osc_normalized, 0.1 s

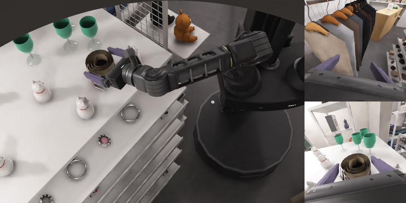R 153 -709 669, -61 -69 -39, -75 66 0, 110. L 411 209 474, 69 -37 -62, -56 -82 -14, 110. Camera 835 -550 1634, -47 0 -88, 8 100 -4

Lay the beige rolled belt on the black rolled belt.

[0.012, 0.015, 0.028, 0.000, 0.000, 0.000, -1.00, 0.000, 0.000, 0.000, 0.000, 0.000, 0.000, -1.00]
